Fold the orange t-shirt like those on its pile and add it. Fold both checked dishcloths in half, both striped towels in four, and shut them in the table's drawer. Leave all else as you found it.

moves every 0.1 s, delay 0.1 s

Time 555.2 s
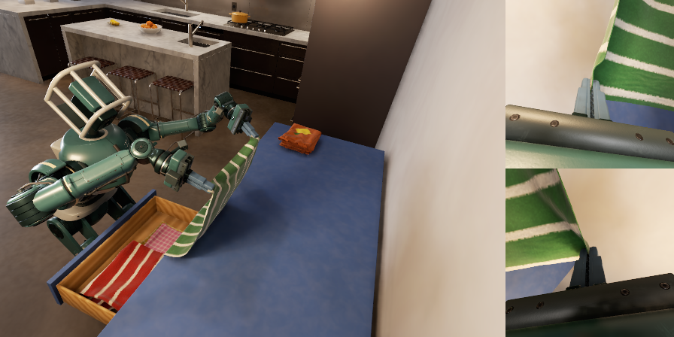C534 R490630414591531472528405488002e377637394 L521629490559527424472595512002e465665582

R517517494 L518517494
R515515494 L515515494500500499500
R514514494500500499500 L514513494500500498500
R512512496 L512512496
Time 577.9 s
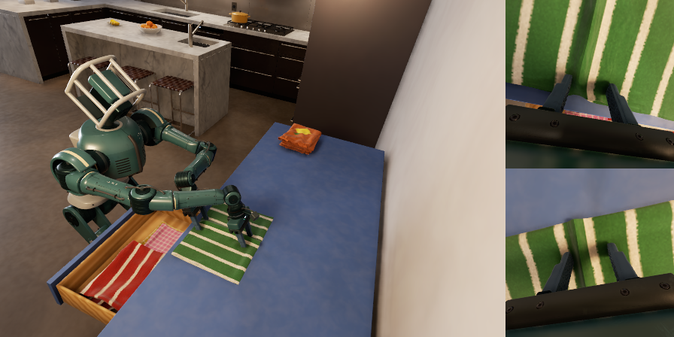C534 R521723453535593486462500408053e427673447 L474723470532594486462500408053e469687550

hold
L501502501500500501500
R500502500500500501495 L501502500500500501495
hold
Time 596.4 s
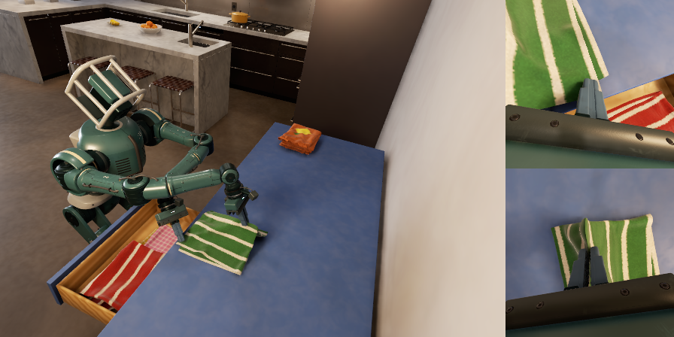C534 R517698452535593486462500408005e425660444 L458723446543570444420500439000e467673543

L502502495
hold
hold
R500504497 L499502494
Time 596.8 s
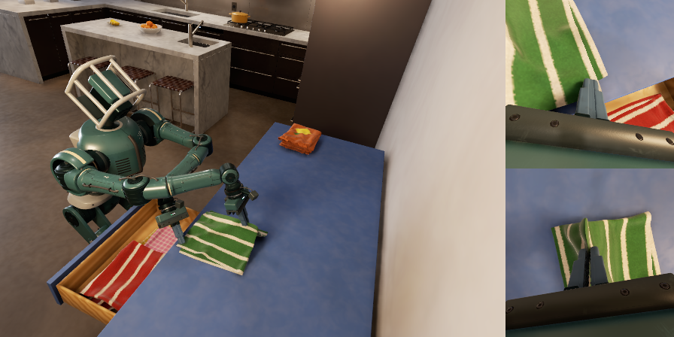C534 R517698452535593486462500408005e425660444 L458723444543571444420500439000e466673542

R499508494 L497502489
R498511492 L496502488
R498510492 L496502488
R499510492 L496502488
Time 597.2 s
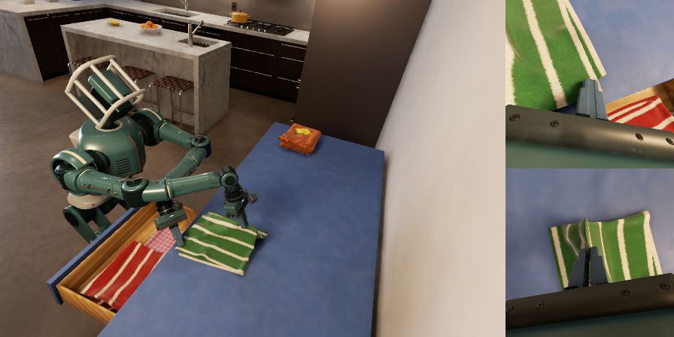C534 R517701450535593486462500408005e424662442 L457723440543571444421500439000e464674539

R499510493 L495502488
R498509493 L496502488
R498509493 L496502488
R499506496 L497502493
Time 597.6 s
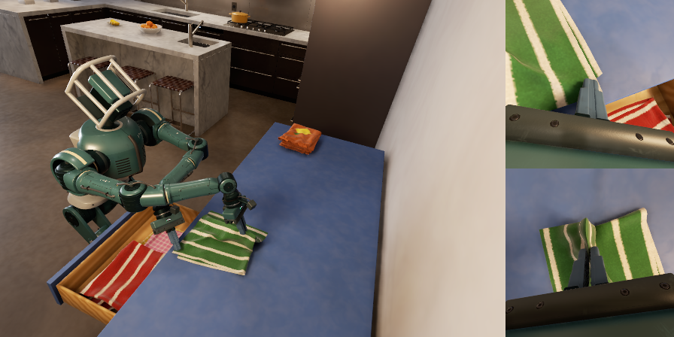C534 R516705447535593486462500408005e423664439 L455723435543571444421500439000e461674535

hold
hold
hold
R500499498 L500502495
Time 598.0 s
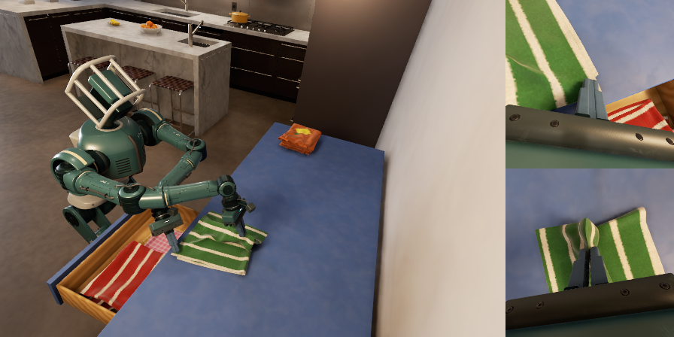C534 R516706446535593486462500408005e423665438 L455723433543570444420500439000e460674533

R499498497 L500502490
R499498496 L500502488
R499498496 L501502488
R499498496 L501502488
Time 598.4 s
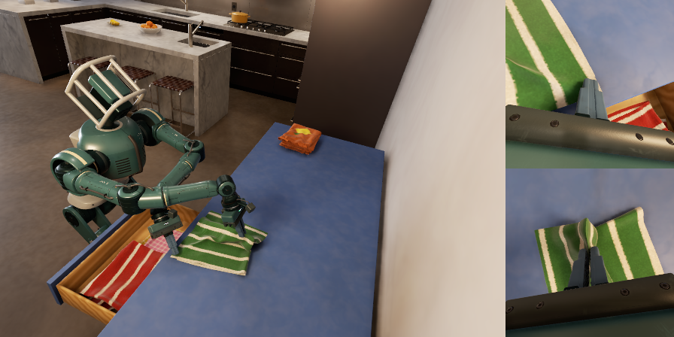C534 R515706445535593486462500408005e422664438 L455723430543571444421500439000e458675531

R499498496 L500500489
L500490495
L500481500
L500484502
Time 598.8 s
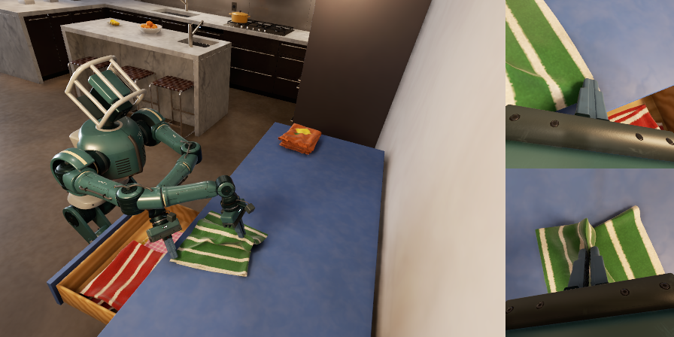C534 R515705443535593486462500408005e422664437 L455721426543571444420500439000e455675528

hold
hold
hold
L501498509500499500510
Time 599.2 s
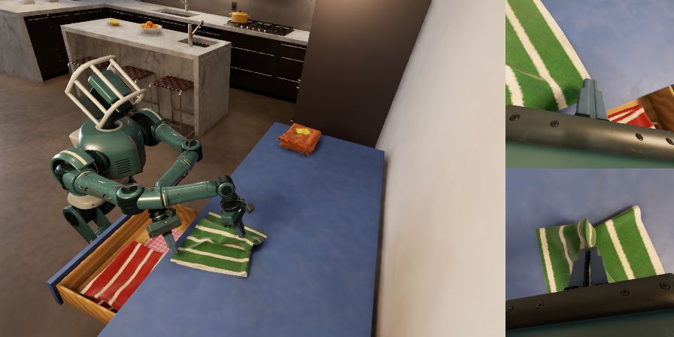C534 R515705443535593486462500408005e422664437 L455717427543571444421500439000e456672528

L501495518501499501500
L502492526501499501500e514490519
L503492532502499501509e516488524
L504491534502498502500
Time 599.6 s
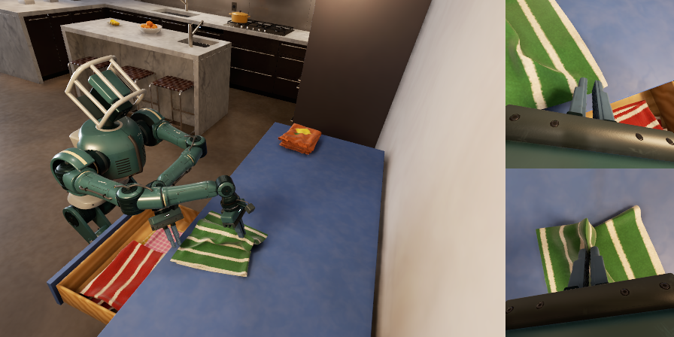C534 R515705443535593486462500408005e422664437 L456715436543572445421500438014e460670533

L504490533502497503506
L505491528503494503500
L506493524504490504506
L506493521504488505500
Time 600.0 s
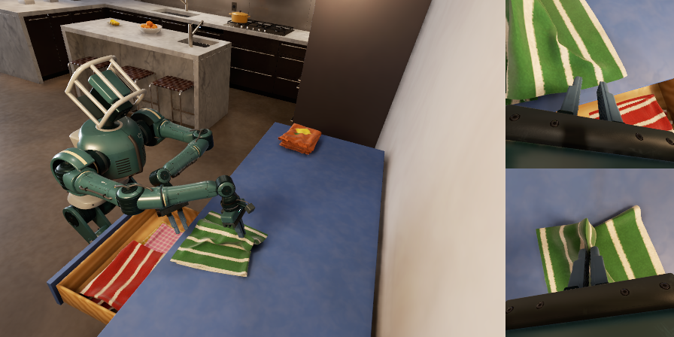C534 R515705443535593486462500408005e422664437 L458711449544576451426499433029e466666543

L507493520504488505506
L506493519504488505500
L505494517504487506506
L505495515504487506500
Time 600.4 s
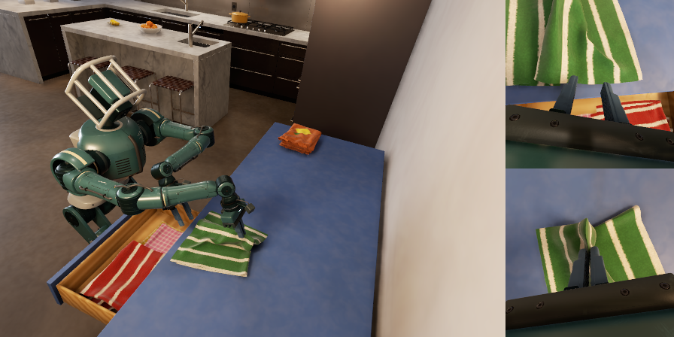C534 R515705443535593486462500408005e422664437 L461707458545582464440499420041e467664546

L504495512504488505505
L502496509503489504500
L501497506503490504500
L501498504502492503500
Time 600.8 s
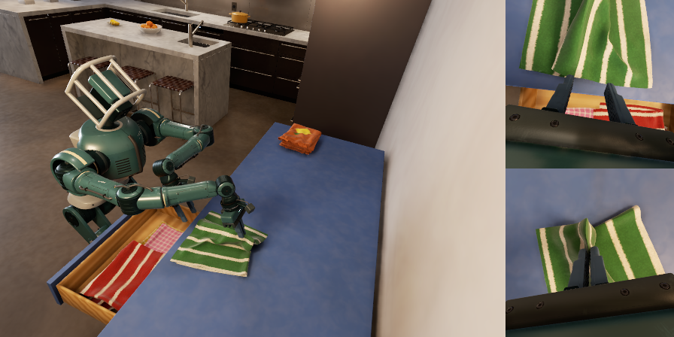C534 R515705443535593486462500408005e422664437 L463706462544587477455499411048e467662545

L500499502502494502500
hold
L500500500500499500503
hold
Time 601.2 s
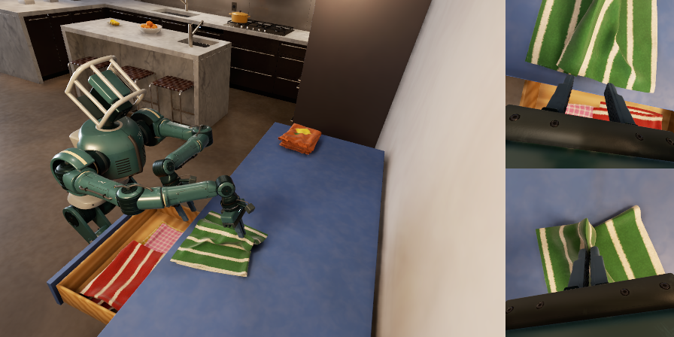C534 R515705443535593486462500408005e422664437 L463705463544588482462500408048e466662543

hold
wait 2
L505501506500500500492
L511502512500500500479
L516505517
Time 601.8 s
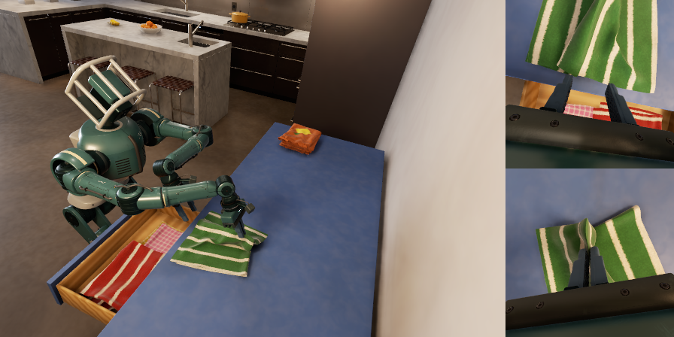C534 R515705443535593486462500408005e422664437 L464705464544588482462500407047e466662544

L519508520500500501477
L520510522
L519512522500500500479
L519514520
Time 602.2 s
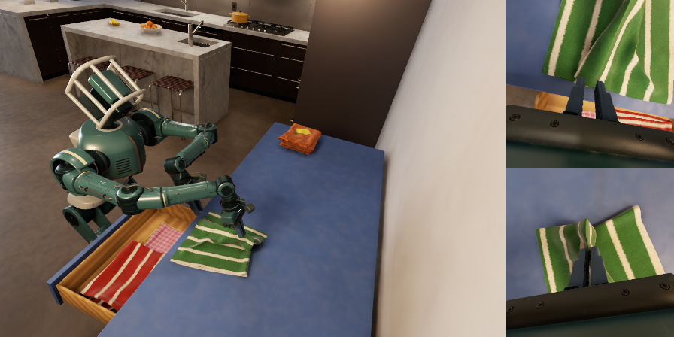C534 R515705443535593486462500408005e422664437 L472708472543588482462500407015e471664554

L518515518
L516518517
L514519515
L510517512
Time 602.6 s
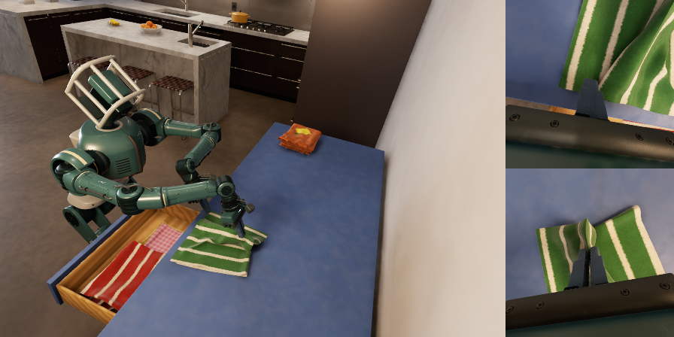C534 R515705443535593486462500408005e422664437 L480715480543588482462500407000e474668563

L507513508
L504507504
hold
hold
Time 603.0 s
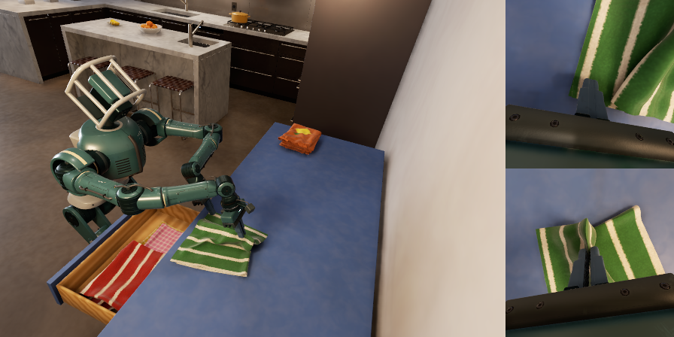C534 R515705443535593486462500408005e422664437 L484721484543588482462500407000e475671567

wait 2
L500502500
L500505500
L500506500
L500505500
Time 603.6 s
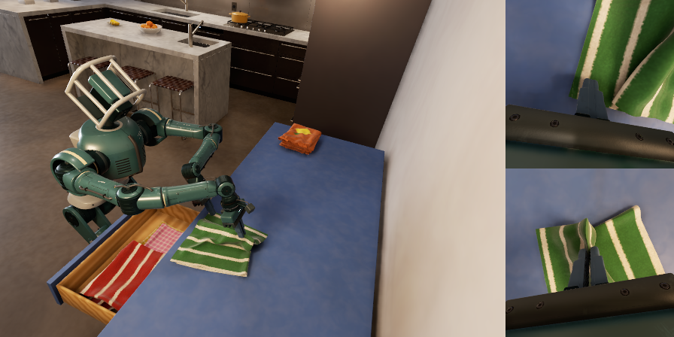C534 R515705443535593486462500408005e422664437 L484722484543588482462500407000e475672567

L500503501
L501502503
L502502508
L504502514
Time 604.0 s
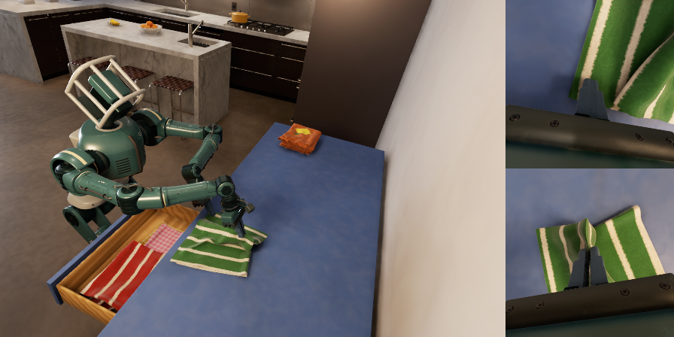C534 R515705443535593486462500408005e422664437 L484723484544588482462500407000e475672568

L506502518
L506502518
L505502518e501498518
L505502518e500496518
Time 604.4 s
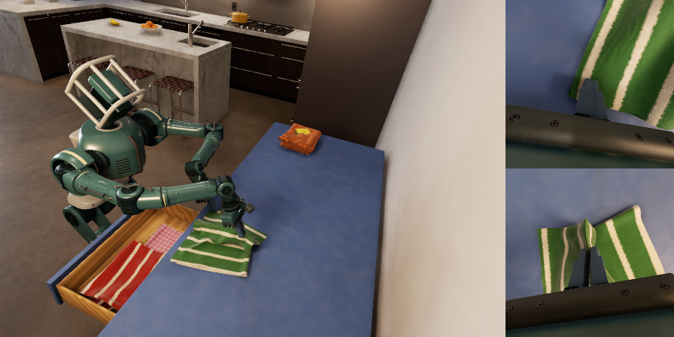C534 R515705443535593486462500408005e422664437 L486723491544588481462499407000e476673575

L505502518501500500500
L505500517
L503491510
L501482503
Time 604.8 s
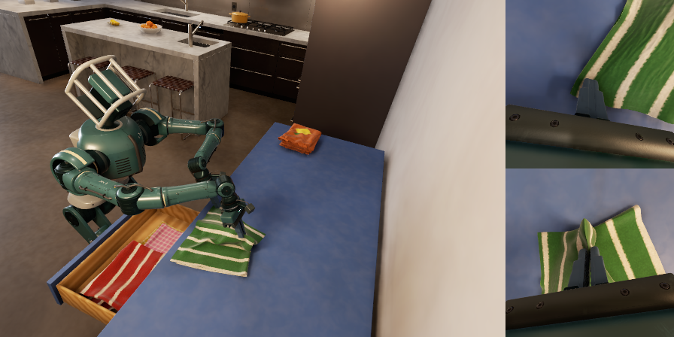C534 R515705443535593486462500408005e422664437 L489723498544588482462500408000e476671582

L500485499
L500494499
hold
L500500500
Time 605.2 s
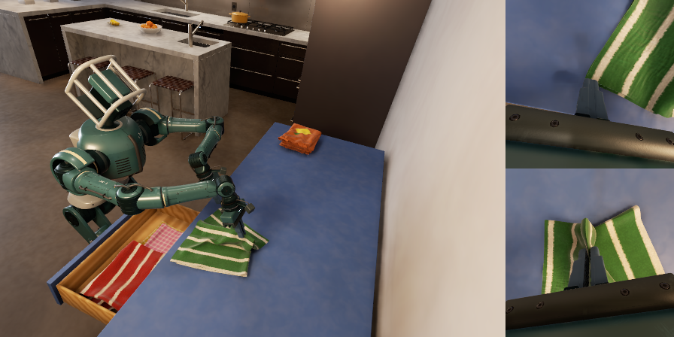C534 R515705443535593486462500408005e422664437 L489718498544588482462500408000e476669582

hold
L499499499500500500510
L496497493500500501508
L493493486501500502515
L490490479501500503500
